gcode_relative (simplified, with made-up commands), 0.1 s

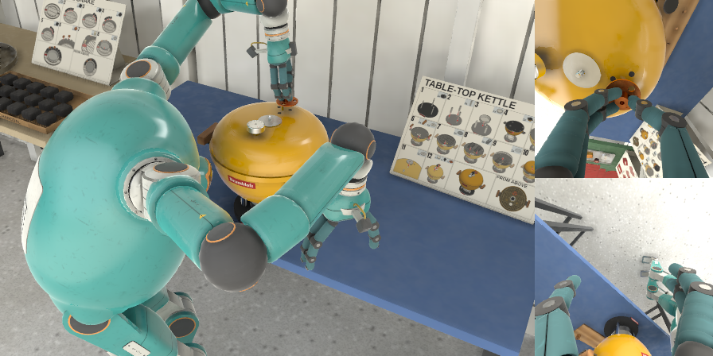R 370 -368 254, -1 0 -100, -100 -9 1, 122, tips 0 -70 146, 12 69 146, -12 69 147. L 421 154 324, 13 -11 -98, 55 83 -2, 8, tips 0 13 145, 12 -11 146, -12 -13 146. Base. Camera 21 -1119 987, 22 79 -57, 96 -27 -1

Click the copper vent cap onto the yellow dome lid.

T1 G91 G1 X0.0 Y0.0 Z0.0 A0.0 B0.0 C0.0 S122.1
T2 G91 G1 X-2.7 Y2.4 Z-2.3 A0.1 B0.8 C-0.2 S0.0
